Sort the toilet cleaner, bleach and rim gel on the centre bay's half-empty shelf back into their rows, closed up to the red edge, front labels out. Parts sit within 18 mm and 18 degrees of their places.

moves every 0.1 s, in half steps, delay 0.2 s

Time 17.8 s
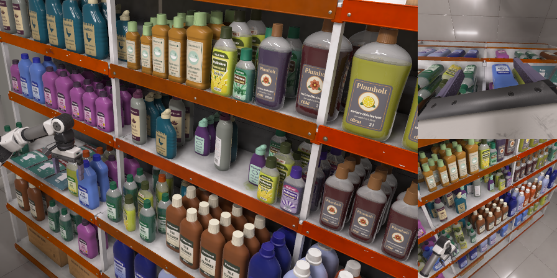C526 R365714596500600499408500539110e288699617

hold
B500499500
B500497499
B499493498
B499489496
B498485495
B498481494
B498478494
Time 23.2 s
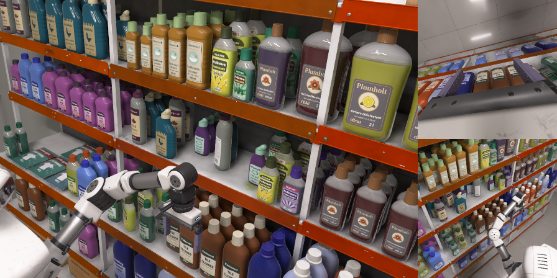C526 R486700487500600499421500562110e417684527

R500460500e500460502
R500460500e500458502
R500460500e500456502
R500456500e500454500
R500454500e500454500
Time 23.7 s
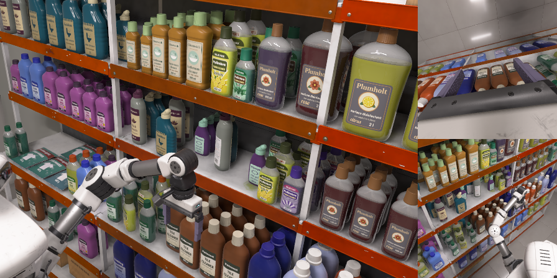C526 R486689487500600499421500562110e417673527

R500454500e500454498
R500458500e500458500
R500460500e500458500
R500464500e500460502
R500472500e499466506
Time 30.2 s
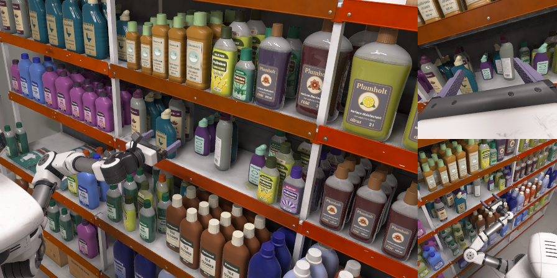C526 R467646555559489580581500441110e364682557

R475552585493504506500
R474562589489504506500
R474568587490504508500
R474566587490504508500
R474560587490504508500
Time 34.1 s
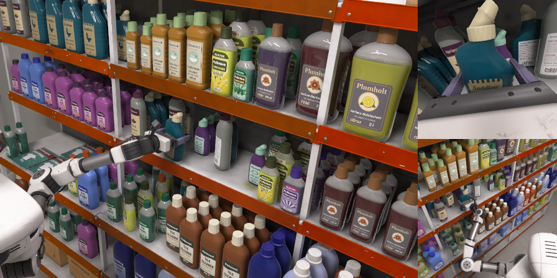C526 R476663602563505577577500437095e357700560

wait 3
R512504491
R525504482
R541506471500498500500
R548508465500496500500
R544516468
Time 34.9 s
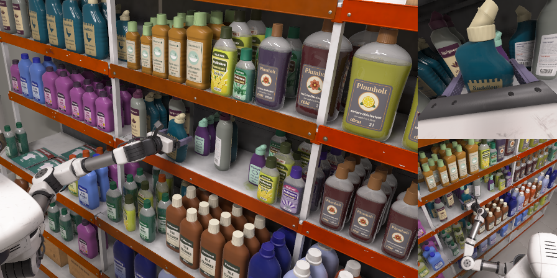C526 R481663598562505578578500438095e362699561

R532526479
R520536490498500500500
R513544495496500501515
R514542497
hold
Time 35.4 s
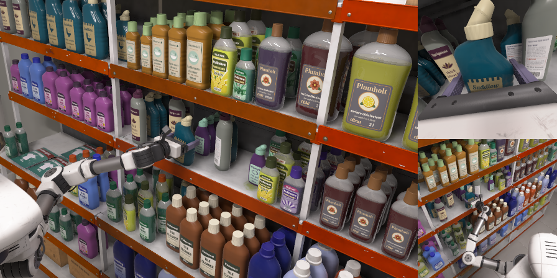C526 R486666594561503579579500439094e368700561

R510528500497502503500
hold
hold
R496494499
hold
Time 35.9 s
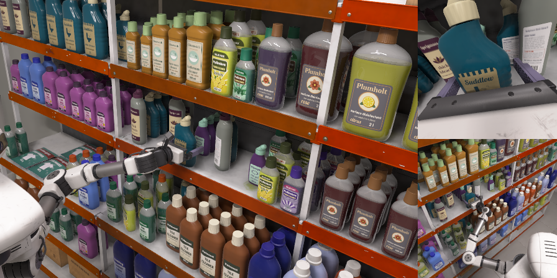C526 R487669594561505579579500438110e369702561

hold
hold
R494500493e494494499
R488502484e485492499
R480500472e485496499
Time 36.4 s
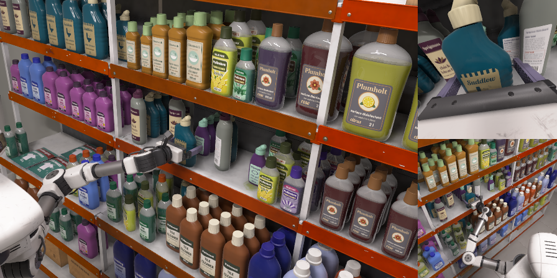C526 R486670593561505579579500439110e368701561

R474500465e484502499
R469500462e481496498
R473500459500496500500
R487498460500490500500
R506496462500484500475
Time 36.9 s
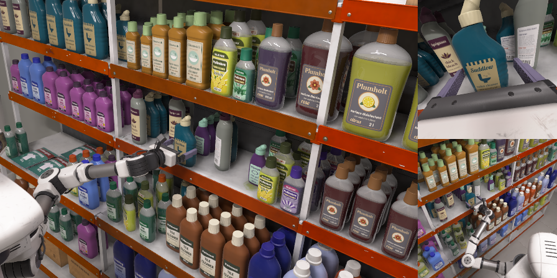C526 R480669584561505579579500439110e363700561

R528496469500476500500e567434490
R543492472502468500500e585400478
R554488474502464500500e605400467
R560488475502464498500e617416456
R563488480503464497500e622432447
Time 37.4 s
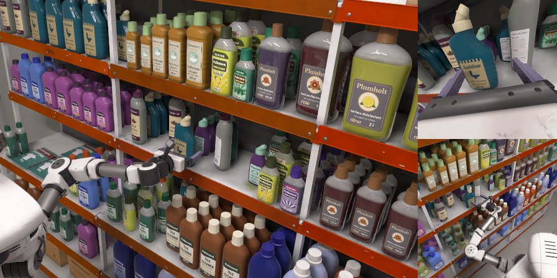C526 R487668576541504591591500459093e381683557

R566484482504464499500e625456443
R568486483502464500500e629472433
R572488484502464500500e624478422
R573488488504464501500e622484410
R572490493502466502500e618494401
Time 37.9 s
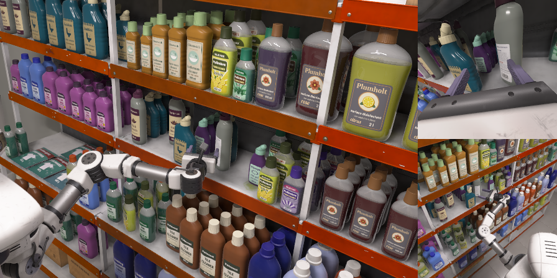C526 R505665572509501600600500491085e413672541

R564494494502472500500e604506402
R554496495502478500500e587516410
R538498498500486500500e563516429
R526500498500492500500e541514450
hold
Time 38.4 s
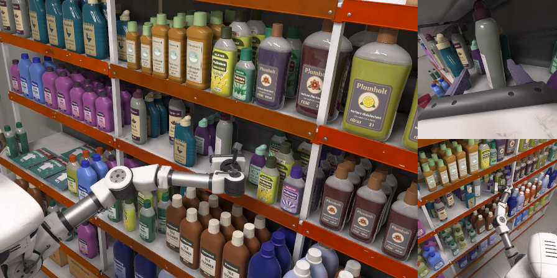C526 R519662570485500599599499515085e439673517

hold
hold
hold
R500502510
R499502523
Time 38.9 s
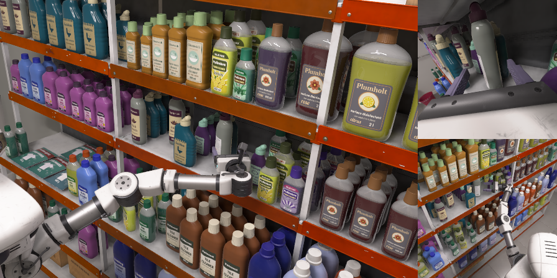C526 R521663570483500599599499517085e441674514

R495504542
R494504557498502500500
R491502565
R491502561
R492502547
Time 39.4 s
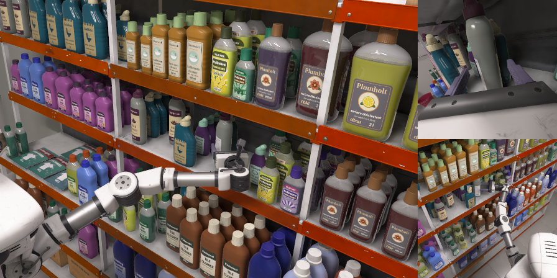C526 R520663581484501599599500516085e440675517

R495500532500500502496
R498500519
R498500511500500500500
R499500506500500500496
hold
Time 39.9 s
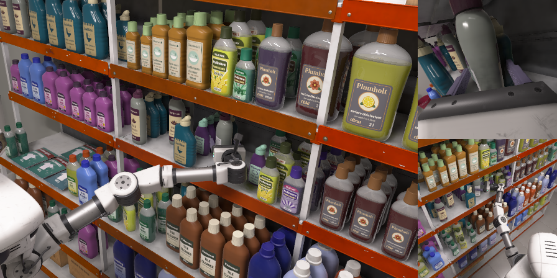C526 R518664589484500599599500516077e439677519

R502500500500500500496
hold
R500500498500500500496
hold
R498500500500500500496
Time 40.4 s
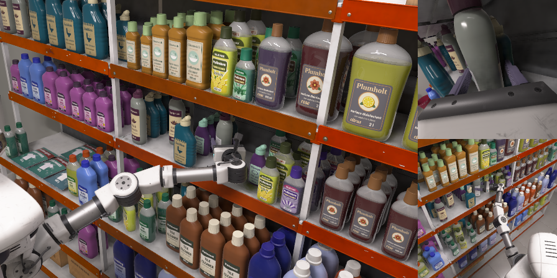C526 R518664589484500599599500516069e439677519

hold
R500500500500500500496
hold
R502500500500500500496
hold
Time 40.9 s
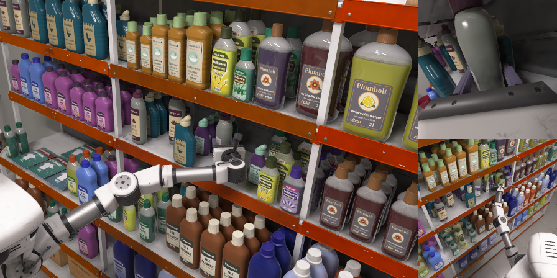C526 R518663589484500599599500516058e439677519

R502500500500500500496
hold
R500496500500502500496
R500486500
R501476496500506498500
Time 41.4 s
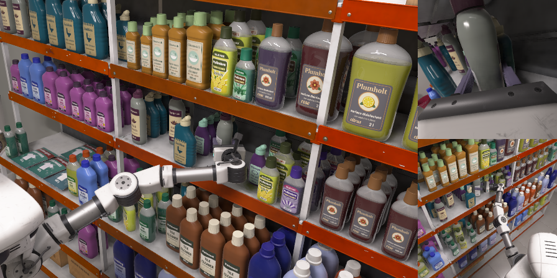C526 R518663589484500599599501516057e439676519

R500470492502512498500
R502474489502522500506
R504484489500530500500
R505494487500536500500
R505496485500538500500
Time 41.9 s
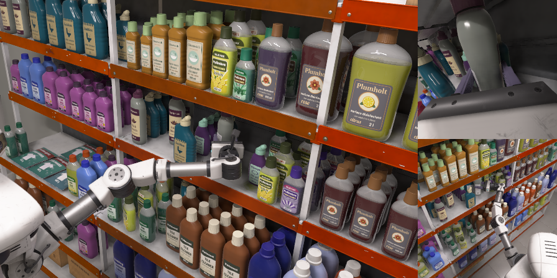C526 R519659587499500600600500501056e430670526

R507498484500540500500
R509498484500540500500e432492547
R508498482500540502500e435506549
R506500482500540502500e438520552
R506496482500540500500e439524548
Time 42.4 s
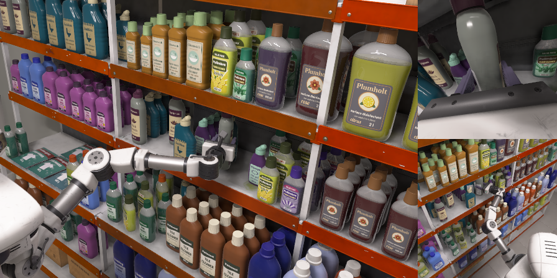C526 R521659583534501594594500466056e412665538

R506496482500540498500
R506496482500540500500e444524536
R506498480500540500500e449538538
R506498480500540500500e450538535
R506498480502540498500e453526527
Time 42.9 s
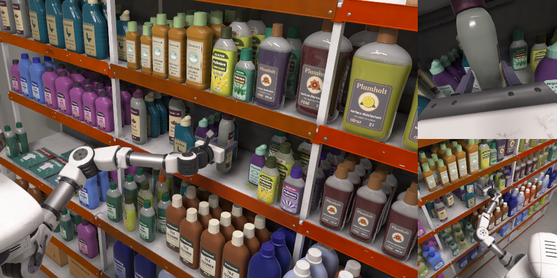C526 R523658578565501576576500435056e397672549

R504496481502536500500
R503498483500532500500
R501496485500524500500
R500496492500516500500
R501498494500510500500
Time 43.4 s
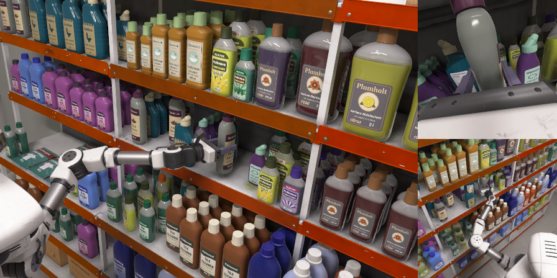C526 R524658573585500553553500415056e386676554

hold
hold
hold
R500496498500504498500
R501496496500508498500
R502498491500518500500e487514507
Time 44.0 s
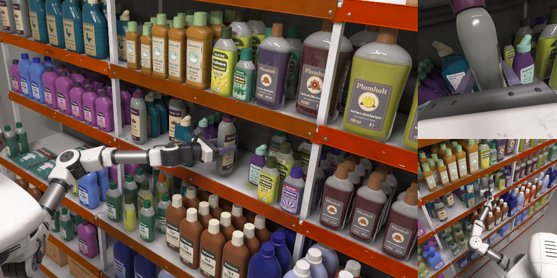C526 R524658572587500549549500413056e385677554

R503498485500526500500e484520510
R501496485502530500500e481514508
R501496485502530500500e478494501
R501498485500528500500
R499500486500524500500e485480495
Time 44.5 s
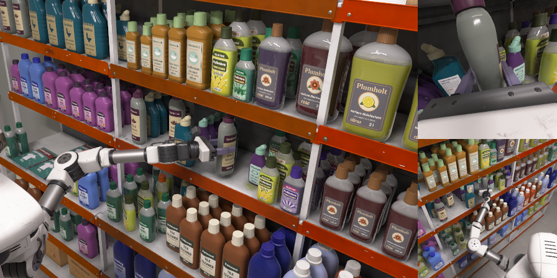C526 R525658569595500531531500405056e381679556

R500506490500518500500
R501514494500514498500
R499518496
R500520498500504500538
R500514498
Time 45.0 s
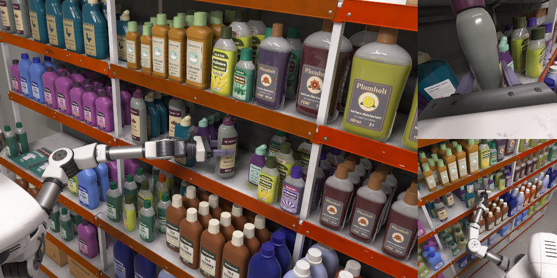C526 R525661567599499513513500401056e378677555

R500506498
hold
hold
hold
hold
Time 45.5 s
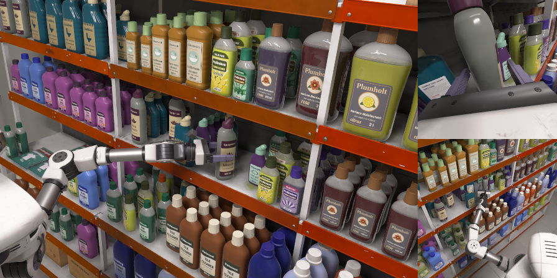C526 R525663566599499512512500401094e378679556

hold
hold
hold
hold
hold
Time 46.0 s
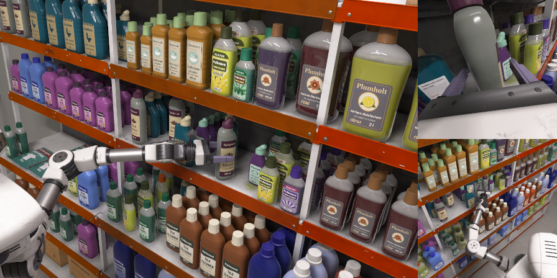C526 R525663566599499512512500401094e378679556

hold
hold
hold
hold
R500500500500496500500
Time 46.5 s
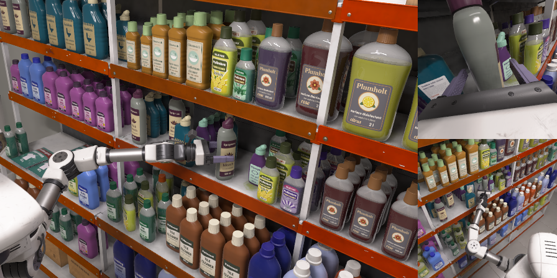C526 R525663566599499512512500401094e378679556

R500500502500490500500
R500500502500480500500
R499500506500470500500
R499498506500464500500
R497498507500462500500
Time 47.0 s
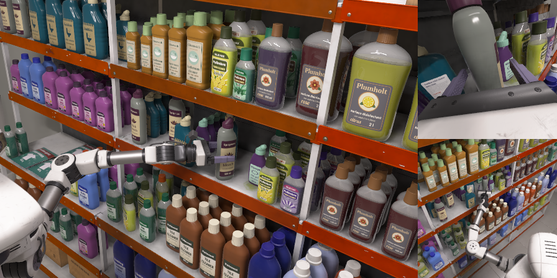C526 R525663567598500522522500402094e381688558

R497498507500460498500e540506494
R497498507500460498500
R495498507500460500500
R495498505500460500500
R495500505500460500500
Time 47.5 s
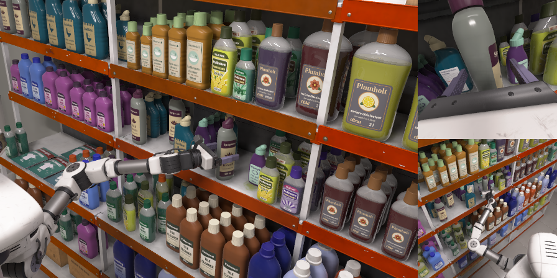C526 R524663569582500557557500418094e392690557

R495502505500460500500e549462473
R495500505500460500500e548446467
R495498503500460500500
R495500503500460500500
R495502503500460500500e561482460
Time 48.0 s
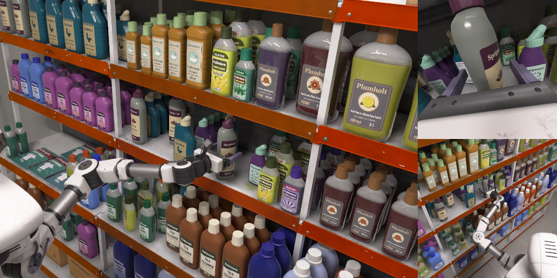C526 R523662570557500582582500443094e405681550

R495500503500460500500e557466453
R492498502500460500500
R492498502500460500500e558472447
R494504501500460500500e559474440
R494500501500460500500
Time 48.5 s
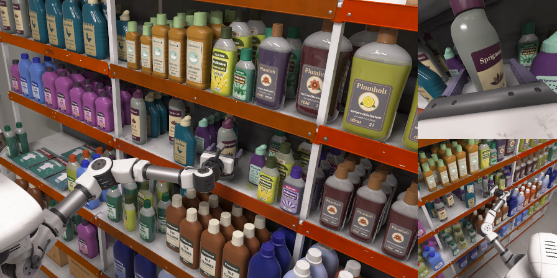C526 R521663571525500597597500475094e420675538

R494500499500462500500e560490436
R494502501500464500500e558492434
R494498499500466500496e553498433
R496500499500476500500
R498500498500486500500e525500466
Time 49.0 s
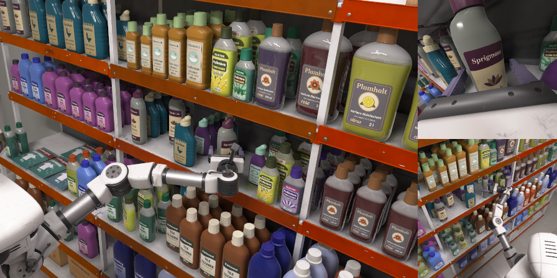C526 R520663571494500600600500506094e435673521

hold
R498498498500498500500
R500502500498500500496
hold
R500500500500500500496
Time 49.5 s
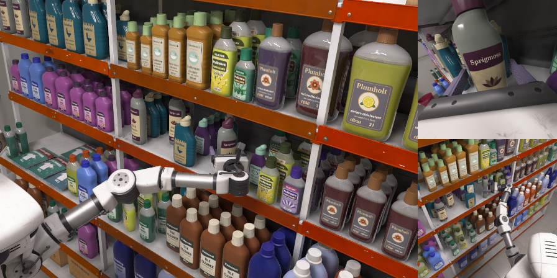C526 R519663571484500599599500516086e439673517

hold
R500500500500500500496
hold
R500500500500500500496
hold
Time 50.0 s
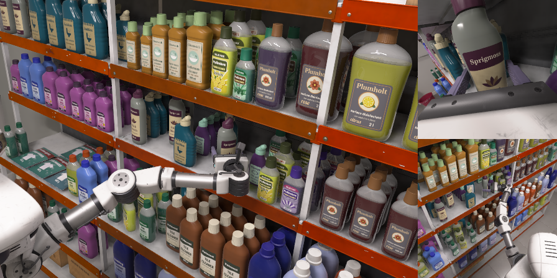C526 R519663571484500599599500516078e439673517

R500500500500500500496
hold
R500500500500500500496
hold
R500500500500500500496
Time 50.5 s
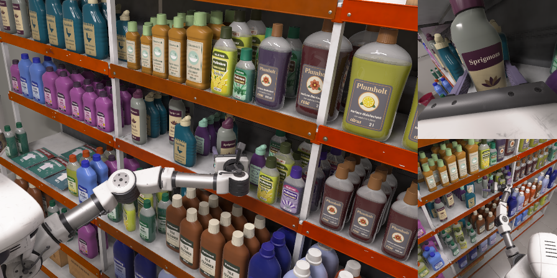C526 R519663571484500599599500516069e439673517

hold
R500496500500500500496
R498486500
R492476502500502500500
R476470501502508498500
R458472503502516500500e425446551
R438484505500524500500
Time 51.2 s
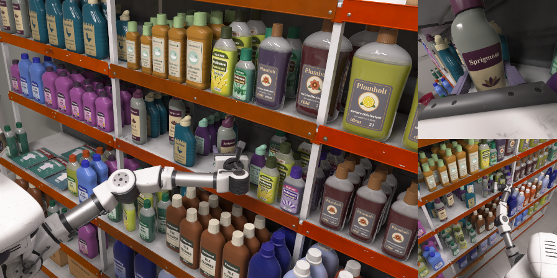C526 R519661571486501599599500514068e436670519

R421494505500530500500e372450583
R411498505500534500500e357472588
R407498506500536500500e352492583
R405498506500536500500e354522582
R404498510500534500500e355546578
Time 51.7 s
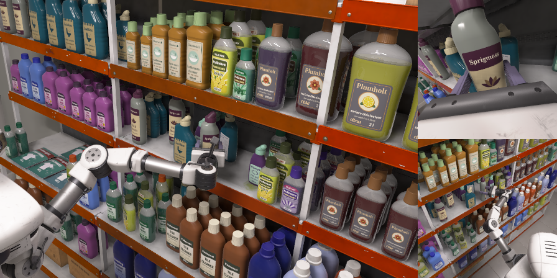C526 R501659572511500599599500489068e403660539

R405496523500534500500e347548561
R408494536500534500500
R412494549500534500500
R419496562500534500500
R425498571500532498500
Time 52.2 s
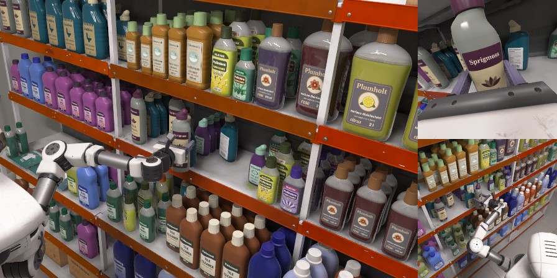C526 R477658577541500591591500459068e363671553

R431498578500532498500e373568490
R447496587502530500500e401558486
R467496593502528500500e434544488
R490498588500522500500e472526496
R504498575500516498500e494514501
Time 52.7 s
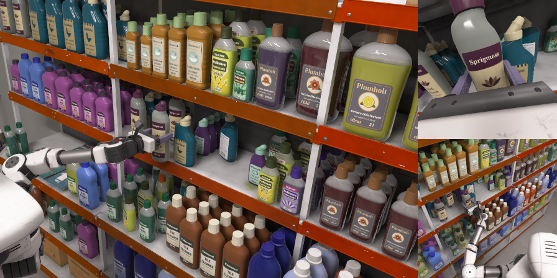C526 R460658600567500574574500433068e335686551

R511496551500510498500
R508498529500506500500
R506496511
R503496503
hold
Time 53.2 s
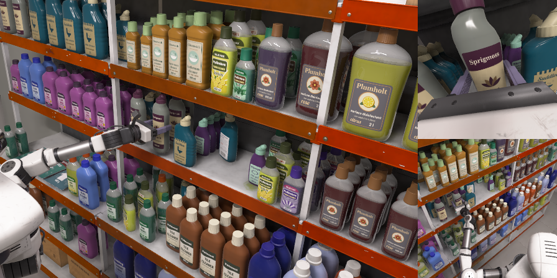C526 R461658612573500568568500427068e335687552

hold
R502498510
R509498525502502500500
R517496543502504498500
R522498555e531494510
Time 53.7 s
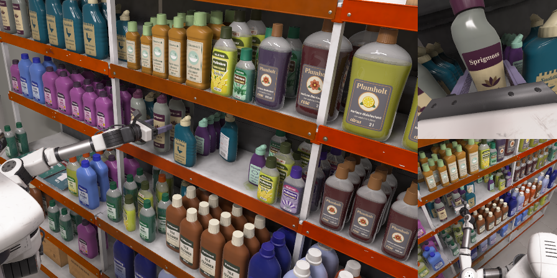C526 R462658614574500567567500426068e336687552

R519504549502502500500e526496509
R514512536
R506520519500502500500
R504522507500500500519
R500514500500500500500
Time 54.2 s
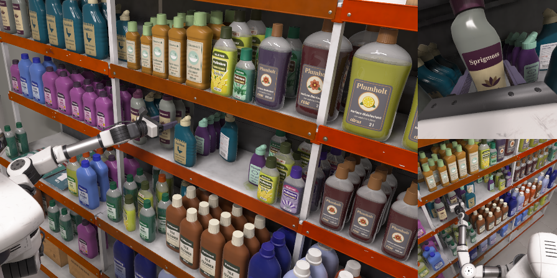C526 R467660625575499566566500425068e342688555

hold
hold
R500502500
hold
hold
